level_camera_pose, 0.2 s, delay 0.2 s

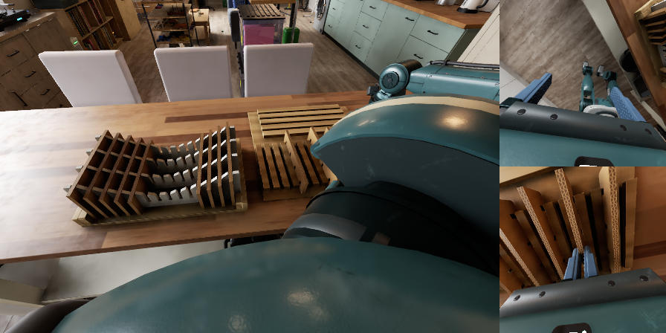R 329 403 432, 0 100 0, 99 0 11, 7. L -377 170 -50, 0 100 0, 70 0 72, 110. Base. Head -46 49. Camera 465, 0 75 66, 100 0 0
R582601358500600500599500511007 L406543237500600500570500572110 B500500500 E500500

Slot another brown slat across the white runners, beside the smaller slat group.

R582598358500600500599500511000
